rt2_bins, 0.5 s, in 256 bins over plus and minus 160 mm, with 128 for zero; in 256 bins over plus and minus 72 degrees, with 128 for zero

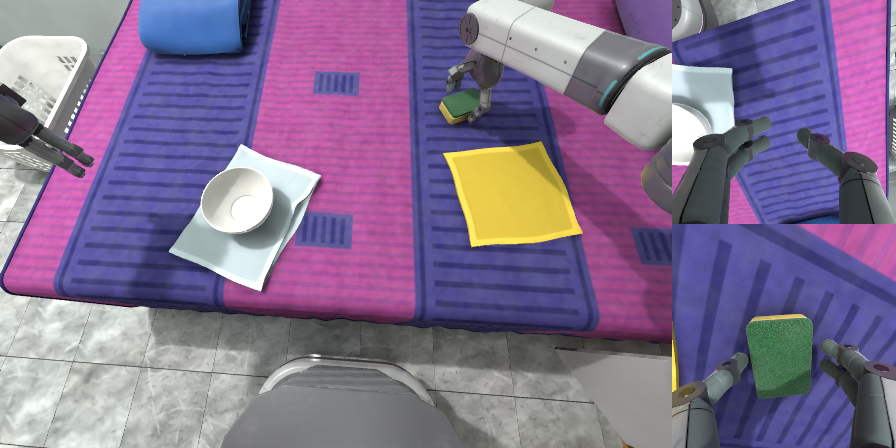R 881 -256 34, 10 0 -99, 90 42 10, 79, tips 0 -49 146, 12 47 147, -12 48 147. L 571 500 194, 0 0 -100, 32 95 0, 28, tips 0 23 145, 12 -22 146, -12 -22 146. Camera 331 8 599, 34 5 -94, 6 -100 -3

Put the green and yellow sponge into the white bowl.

0 128 128 124 128 128 128 94 128 128 128 128 128 128 128 128 128 128 128 128 128 128 128 198 128 128 128 128 128 128 128 128 128
